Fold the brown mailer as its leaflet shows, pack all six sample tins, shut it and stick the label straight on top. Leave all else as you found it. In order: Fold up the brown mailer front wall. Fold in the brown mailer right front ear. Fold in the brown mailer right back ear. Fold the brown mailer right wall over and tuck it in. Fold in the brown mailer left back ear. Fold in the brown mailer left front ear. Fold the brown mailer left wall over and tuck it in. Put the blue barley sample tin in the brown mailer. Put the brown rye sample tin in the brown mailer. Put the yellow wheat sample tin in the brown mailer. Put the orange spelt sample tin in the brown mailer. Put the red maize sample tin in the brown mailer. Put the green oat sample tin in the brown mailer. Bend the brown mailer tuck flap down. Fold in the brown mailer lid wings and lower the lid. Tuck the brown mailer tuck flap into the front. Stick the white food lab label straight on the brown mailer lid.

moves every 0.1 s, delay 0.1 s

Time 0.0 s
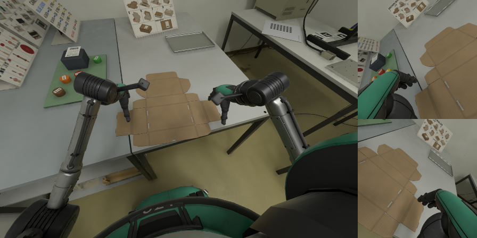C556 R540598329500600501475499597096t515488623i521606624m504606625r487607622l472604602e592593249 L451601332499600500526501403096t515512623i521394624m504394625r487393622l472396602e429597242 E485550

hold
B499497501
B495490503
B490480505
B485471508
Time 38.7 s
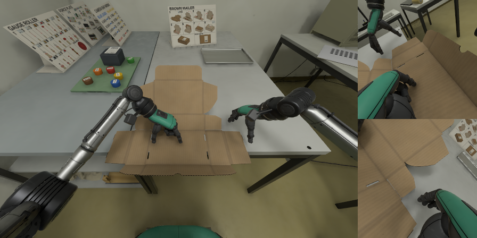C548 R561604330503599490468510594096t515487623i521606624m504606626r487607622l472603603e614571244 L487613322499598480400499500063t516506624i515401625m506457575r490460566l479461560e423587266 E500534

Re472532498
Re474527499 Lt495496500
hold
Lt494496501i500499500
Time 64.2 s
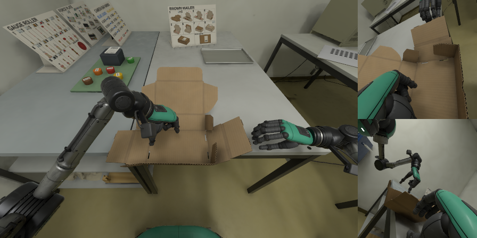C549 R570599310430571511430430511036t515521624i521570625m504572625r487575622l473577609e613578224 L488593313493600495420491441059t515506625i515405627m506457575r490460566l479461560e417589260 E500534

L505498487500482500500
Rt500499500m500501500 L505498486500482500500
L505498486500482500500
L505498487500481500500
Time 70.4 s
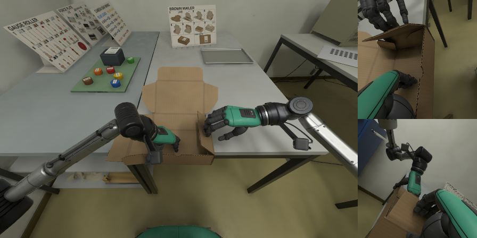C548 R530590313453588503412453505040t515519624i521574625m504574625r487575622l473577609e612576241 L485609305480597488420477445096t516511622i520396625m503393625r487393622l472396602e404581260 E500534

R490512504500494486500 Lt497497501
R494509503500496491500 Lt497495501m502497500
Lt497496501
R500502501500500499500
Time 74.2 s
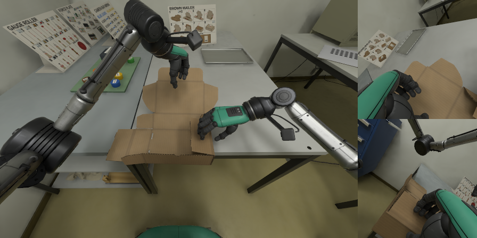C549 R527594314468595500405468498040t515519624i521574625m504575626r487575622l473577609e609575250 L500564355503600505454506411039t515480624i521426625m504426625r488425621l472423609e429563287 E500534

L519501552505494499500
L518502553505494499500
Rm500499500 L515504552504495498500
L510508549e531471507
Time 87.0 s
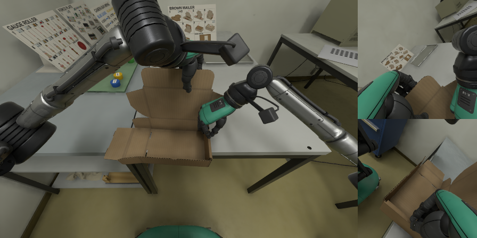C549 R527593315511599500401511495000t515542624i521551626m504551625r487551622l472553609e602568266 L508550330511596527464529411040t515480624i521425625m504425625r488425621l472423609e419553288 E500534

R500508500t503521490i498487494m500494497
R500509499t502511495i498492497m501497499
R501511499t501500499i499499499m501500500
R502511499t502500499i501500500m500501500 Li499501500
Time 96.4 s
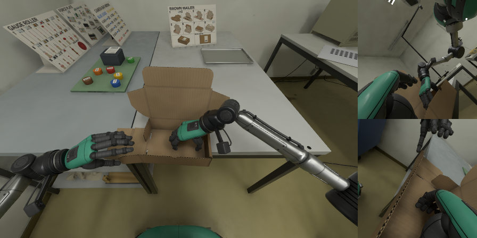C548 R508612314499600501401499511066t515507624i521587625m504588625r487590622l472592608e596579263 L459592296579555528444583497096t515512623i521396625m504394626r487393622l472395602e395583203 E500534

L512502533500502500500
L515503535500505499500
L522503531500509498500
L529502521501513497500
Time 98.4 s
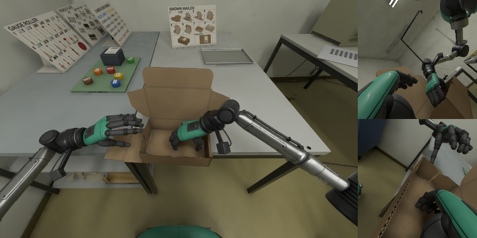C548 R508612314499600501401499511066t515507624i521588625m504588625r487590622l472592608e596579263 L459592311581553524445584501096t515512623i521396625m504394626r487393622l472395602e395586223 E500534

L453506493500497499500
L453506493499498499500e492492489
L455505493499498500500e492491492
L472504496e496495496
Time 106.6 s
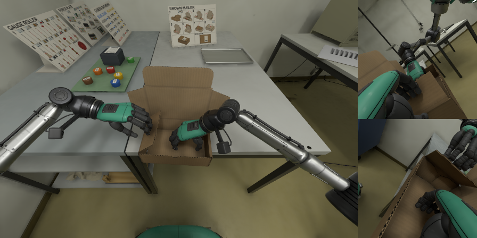C549 R508612314499600501401499511066t515506624i521587625m504588625r487590622l472592608e596579263 L468591315544590498410544504039t515481624i521426625m504426625r488425622l472423609e390575247 E500534

L508518502501508513500
L506518501501507511500i500499500
L503513501501505507500i500502500m500499501
Li500503500
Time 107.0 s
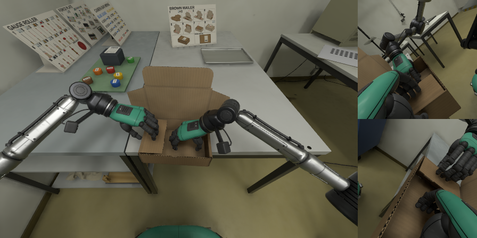C549 R508612314499600501401499511066t515507624i521587625m504588625r487590622l472592608e596579263 L470597315526596496405527515041t515481624i521423626m504426624r488425622l472423609e394574255 E500534

hold
hold
L502506500501500504500t500496501i500505500r500506500l500505500
L503510500501499508500t500496500i500506500
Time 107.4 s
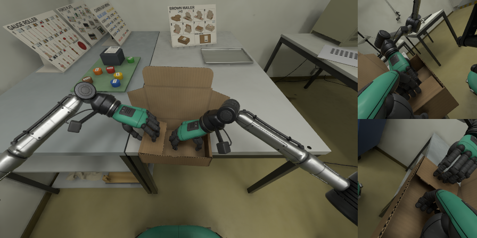C549 R508612314499600501401499511066t515507624i521587625m504588625r487590622l472592608e596579263 L471599315524597496404524517040t515481624i521425626m504426625r488425622l472423609e394574256 E500534

L503512500502500511500t500495500i500502500l500505500
L501512501502500512500t500499500i500501500r500503500l500504500
L501511501502500512500t501492498i500503499m500502499
L501510501502500512500i500505499e502494508
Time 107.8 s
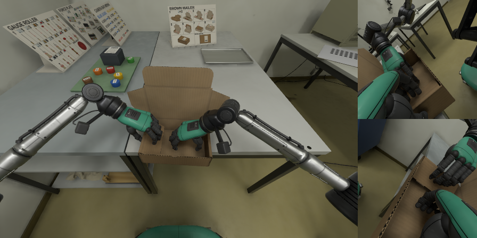C548 R508612314499600501401499511066t515507624i521587625m504588625r487590622l472592608e596579263 L471603315511599498402511517035t515477625i521428625m504425625r488431622l472429609e395574258 E500534

L501508501502500511500r500501500
L501507500502500510500m500501500
L501506500501500508500t500494499i500503500m500501500
L500504501501500505500t500493499i500503500
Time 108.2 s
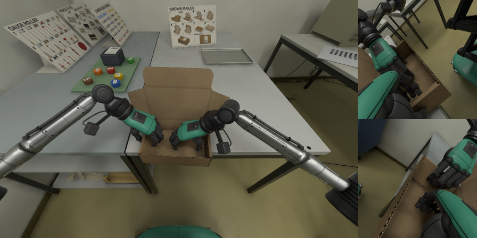C548 R508612314499600501401499511066t515507624i521587625m504588625r487590622l472592608e596579263 L470606316495600501402495516029t515474623i521432625m504427624r488433622l472430609e396572261 E500534

L499503501500500501500t500492499i500504500m500502500l500501500
L498503501499500498500t500491498m500502500r500501500
L498503501499500495500t500490498i499505499m500503500l500502500
L498503501499500493500t500489498i499507499m500503500r500502500l500502500
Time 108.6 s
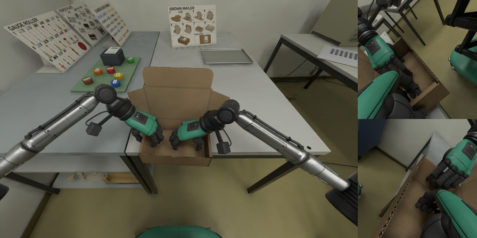C548 R508612314499600501401499511066t515507624i521587625m504588625r487590622l472592608e596579263 L470606316492600501402492516025t515471623i521433625m504429624r488433622l472431609e397572262 E500534

L498503502498500492500t501489498i500508498m500503500r500502500
L498503502498500493500t501488497i500508498m500503500r500502500l500502500
L498503502499500493500t501487496i500510497m500503499r500502500l500502500
L498503501499500493500t501486496i499511497m500503499r500502500l500502500
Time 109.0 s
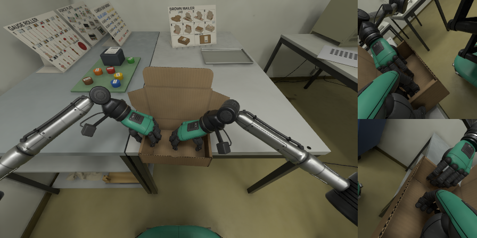C548 R508612314499600501401499511066t515507624i521587625m504588625r487590622l472592608e596579263 L469607316502600500401502516020t515468623i521434625m504432624r488435622l472433609e395573259 E500534

L498503501498500492500i499512497m500503499l500502500
L498503502498500492500t501485495i499514496
L498503502499500493500t501485495i500515495m500503499r500504499
L498503502499500493500t501484495i500516495m500504499r500505498
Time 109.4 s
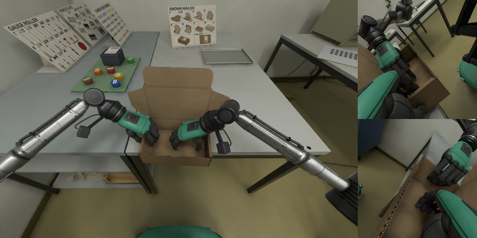C548 R508612314499600501401499511066t515507624i521587625m504588625r487590622l472592608e596579263 L469607316512599498402512516017t515466623i521433625m504434624r488436622l472435609e394574256 E500534

L498503501498500493500
L498503501498500494500t501483495i499517495m500504499
hold
Lt501482494i499519494m500505498r501505498
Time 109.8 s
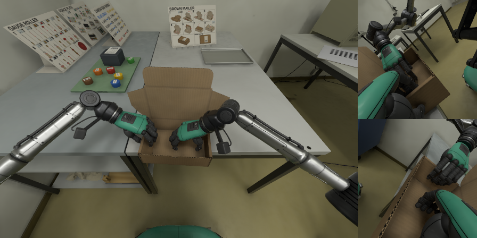C548 R508612314499600501401499511066t515507624i521588625m504588625r487590622l472592608e596579263 L468607316521598496404521516016t515465622i522434626m504434624r487437622l472436609e394575254 E500534

hold
Lt501481493i499520493m500506498
Lt501480492i498521492
L501502501501500503500
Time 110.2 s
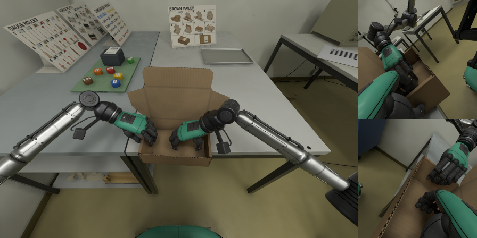C548 R508612314500600501401499511066t515507624i521588625m504588625r487590622l472592608e596579263 L468607316521598496404522516015t515464622i522434626m504434624r488437622l472436609e394575254 E500534

L502502501502500509500t502478491i499522492m500507497
L502502501501500509500
L500503502500500502500t502476490i500523491
L498503502499500494500t502474488
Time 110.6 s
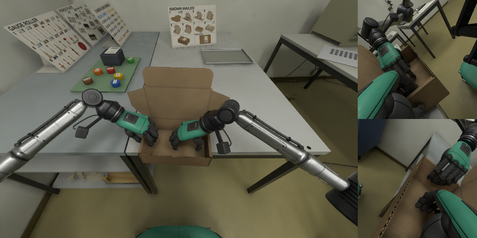C548 R508612314499600501401499511066t515507624i521588625m504588625r487590622l472592608e596579263 L468607316513599498402513517015t515465623i521434626m504435624r488437621l472436609e394574256 E500534

L497503501498499488500
L497504502497499485500t502473487i498524490m501507497r500505498
L497504502497500484500
L499503502498500487500t503474488i499524490m501508497r500506498
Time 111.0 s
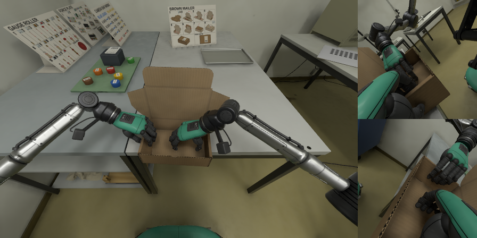C548 R508612314500600501401499511066t515507624i521587625m504588625r487590622l472592608e596579263 L468607316526597496405526516012t515463622i521435625m504436624r488437621l472436609e394575253 E500534

L501502502499500493500
Lt504475489i500521491m500506499l500503500
Lt503474487i499522490
hold
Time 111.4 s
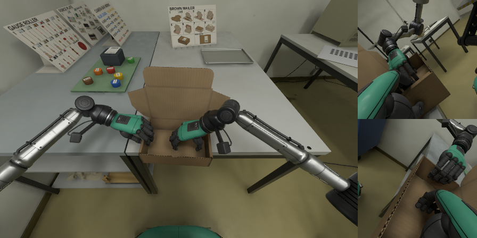C548 R508612314499600501401499511066t515506624i521587625m504588625r487590622l472592608e596579263 L467607316536593494408537515004t516459621i520440624m505440622r488441620l472436609e394577251 E500534

L503502501500500503500t504474487m500505497
L504504501501500510500
L505506501502500514500
L506507501502500516500
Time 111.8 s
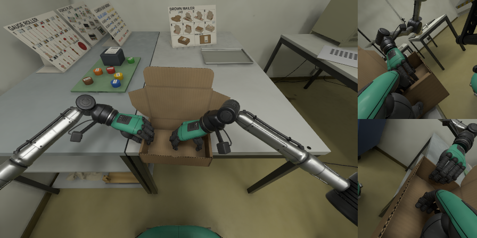C548 R508612314499600501401499511066t515506624i521587625m504587625r487590622l472592608e596579263 L467607316530595495406531516003t514459621i516441624m504440622r487441620l472438609e394576253 E500534

L506507501502500516500
L506507501502500516500
L506508501503500516500t506469483i504518493m500504499
L506508501503500517500
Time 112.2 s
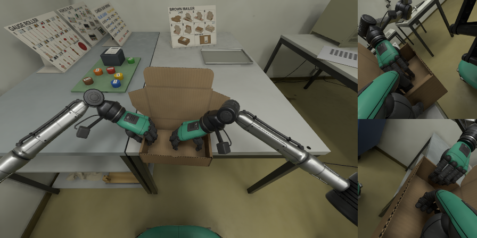C548 R508612314499600501401499511066t515506624i521587625m504587625r487590622l472592608e596579263 L468608316508600499402508517003t514460621i516442623m504441621r488442620l472439609e395574257 E500534

L505508500502500517500
L505508499501500516500
L504508498501501512500
hold
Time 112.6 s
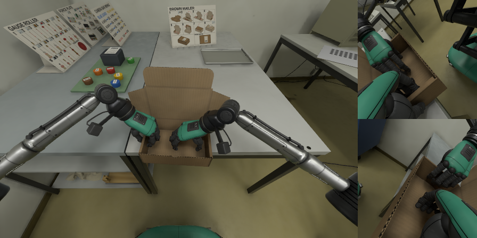C548 R508612314499600501401499511066t515506624i521587625m504588625r487590622l472592608e596579263 L468607317485599503402485516003t518461622i523443623m504443622r488443619l472439609e397572263 E500534

L502508498500501502500
hold
Rt500502500i500498500m500497500r500495500l500499500
R503497499t501513500i500493500m500493500r500490500l500490501 L500505499
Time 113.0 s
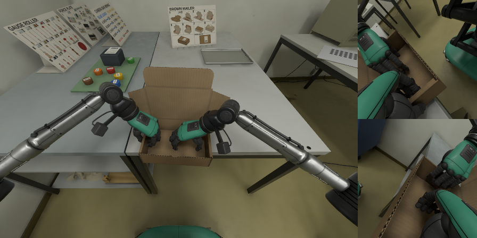C548 R508612314499600501401499511066t515506624i521587625m504588625r487590622l472592608e596579263 L468607317480598504403479515004t518462622i523443623m504443621r488443619l472439609e398571264 E500534

R505477499t502530496i500484499m500489499 L499501500
R506457501t503543489i500477497m500486498r500493500 L499500500
R506448500500499500500t503541485i500475495m500484497r500492500l500493500
R512458500499498498500t498489503i500502501m500500501r500498500l500499500
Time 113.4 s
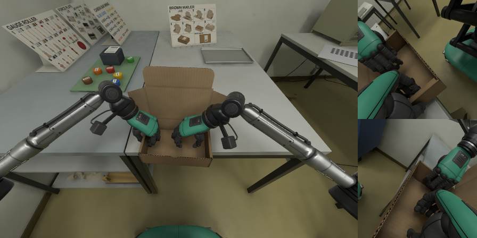C549 R510603313500600500401500511028t517532621i521572624m504577624r487580622l473582609e597576264 L468607316480598503403479516004t518461622i523442624m504442622r488443619l472439609e398571264 E500534

R511479500499498498500t498476508i500507503m500500502r500495500l500496500
R506495501m500502502r500496500l500495500
Rm500498501r500495500
hold
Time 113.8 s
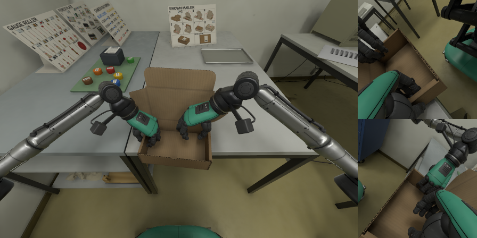C549 R513592313501600500400501509032t515525624i521571625m504573625r487575622l473577609e599572267 L468607316480598503403480516004t518461622i523442624m504442622r488443619l472439609e398571264 E500534

R501499500 L500500500500500500500
R509496500500498498500
R520493501500496496500 L501499500501500500500
R529497502500494498500
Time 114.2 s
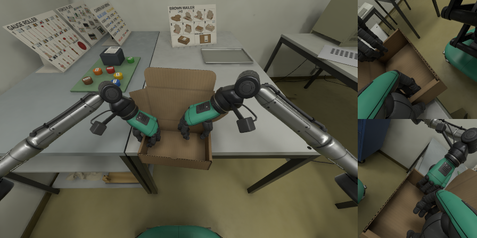C549 R515591313503600500400503508034t515522624i521571625m504572625r487572622l473574609e599571267 L468607316480598503403480516004t518461622i523442624m504442622r488443619l472439609e398571264 E500534

R534504501499493501500
R527514499499494507500
R514522498499497512500
R505528498499499511500
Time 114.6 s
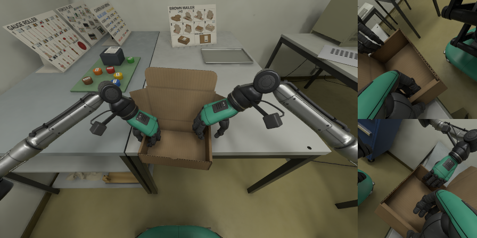C549 R527593314500600500400500499034t515522624i521571625m504572625r487572622l473574609e606569261 L468607316480598504403480516004t518461622i523442624m504442622r488443619l472439609e398571264 E500534

R501530499500500507500
R500521499 Li496518492m500505498
R500509499
hold
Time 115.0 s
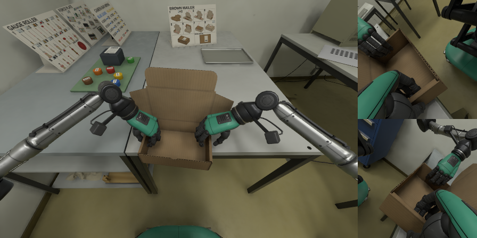C549 R528603313489599500401489498034t515522624i521571625m504572625r487572622l473574609e608573254 L468607316480598504403480516004t517461622i522442624m504442622r488442619l472439609e398571264 E500534

hold
hold
hold
R500501500t500503500i500495500m500496500r500496500l500496500
Rt500504500m500495500r500495500 Li503519492
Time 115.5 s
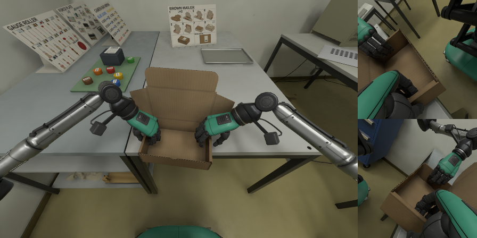C549 R528604313489599500401489498034t515522624i521571625m504572625r487572622l473574609e608573254 L468607316480598504403480516004t514461622i517442623m504442622r488442620l472439609e398571264 E500534

R500501500i500495500m500495500r500495500l500496500
Rt500503500i500494500m500495500r500495500l500495500
Rt500503500i500495500m500495500r500495500l500495500
Ri500494500m500495500r500495500l500495500
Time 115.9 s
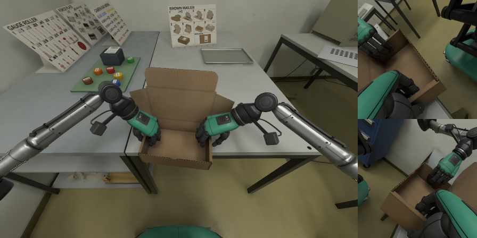C549 R528604313489599500401489498024t516526624i521565626m504566625r487566622l473569610e608573254 L468607316480598504403480516004t516461622i521442624m504442622r488442620l472439609e398571264 E500534

Rt499503500i500494500m500495500r500495500l500494500
R500499500t499503500i500494500m500495500r500495500l500494500 L500499500
R500493501t500504500i500494500m500495500r500495500l500494500 L500494500
R500487504500499500500t500504500i500499499m500495500r500495500l500494500 L500489502
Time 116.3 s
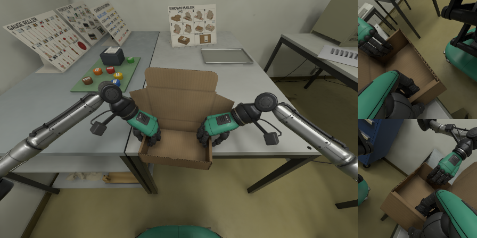C549 R528604313489599500401489498015t515529624i521558626m504560625r487560622l473562610e608573254 L468607316480598504403480516004t516461622i521442624m504442622r488442620l472439609e398571264 E500534

R500487513t500504500i500499499m500495500r500495500l500494500 L500488510500499500500t506466481i499522491m501508497r500501500l500503500
R501491523500498500500t500504500m500495500r500495500l500495500 L500490518500498500500
R500495530500497500500t500501500m500499500r500495500 L500494525500498501500
R500498533500497500500t501516495i500491497m500497498 L500498529500497501500
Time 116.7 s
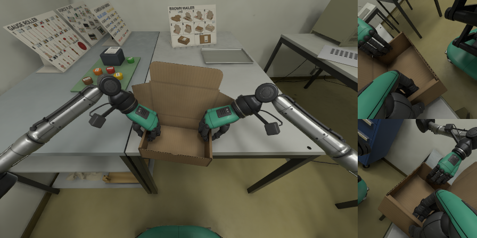C548 R528600319489599500401489496008t515533624i521557625m504554626r487554622l473555610e605573258 L468602320481598504403480515003t516460622i520442624m504442622r488442620l472441609e400570267 E500534

R500499534500498499500t504531486i499483493m500492495 L501500530500497500500
R501499534500498499500t506541477i499478489m501489493r501494497 L501500529501497500500
R500499533501497500500t505539478 L501499529
R500500531i499477489m501488494r501493496l500498500 L500499528501498501500
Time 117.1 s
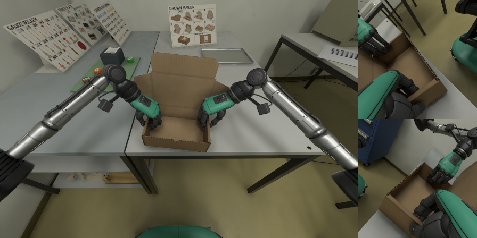C549 R528599333490599499401490493003t516536623i520556625m504554625r487551622l473553610e597572268 L469602332480598502403480511003t516461622i520442624m504442623r488442620l472442609e406568273 E500534

R500499520501499500500 L500500517
L500500506
Ri498476489
hold
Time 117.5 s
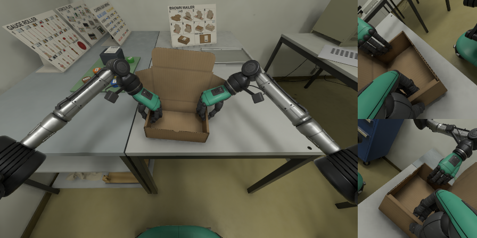C549 R528599341489599499401489490003t516536623i521555625m503553625r487550621l473552610e591570274 L469602340480598502403480509003t516461622i520442624m504442623r488442620l472442609e410567277 E500534

L500499499500499500500
L500500500
B501503497
B503511490
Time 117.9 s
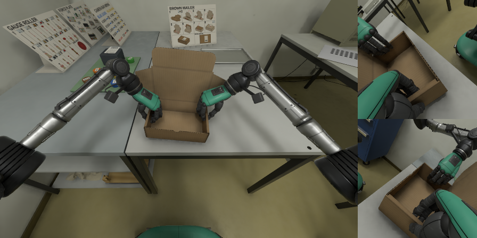C549 R528599341489599499401489490003t516536623i522555626m503553625r487550621l473551610e591570274 L469602340480598502402480509003t516461622i520442624m504442623r488442620l472442609e410567277 E500534

B506522479
B509533468
R497500501500500499500 B513544458
B516552449
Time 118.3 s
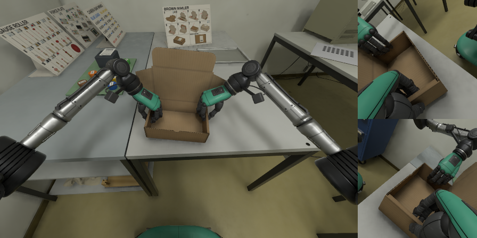C548 R528599341489599499401489490003t516536623i522555626m503553625r487550621l473551610e590570274 L468602340480598502402480509003t516461622i520442624m504442623r488442620l472442609e410567277 E500534

B519558443
B520562439
Rt503538478i497476487r502494498 B521564438
B520563438
